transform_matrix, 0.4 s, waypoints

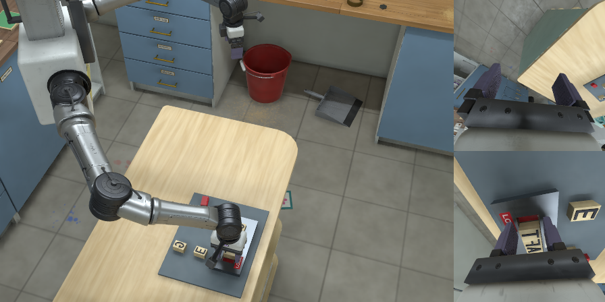R 432 -670 903, 0 0 -100, -86 51 0, 48. L 600 19 1122, 0 0 -100, 0 -100 0, 94. Camera 260 -1530 2368, 13 65 -75, 98 -21 -1
right matrix: -0.506 -0.863 0.003 0.432 -0.863 0.506 -0.002 -0.670 0.000 -0.004 -1.000 0.903; gripper: 0.048
left matrix: 1.000 0.001 0.000 0.600 0.001 -1.000 0.000 0.019 0.000 0.000 -1.000 1.122; gripper: 0.094

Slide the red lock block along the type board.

right matrix: -0.387 -0.922 -0.008 0.429 -0.921 0.387 -0.036 -0.654 0.036 -0.007 -0.999 0.934
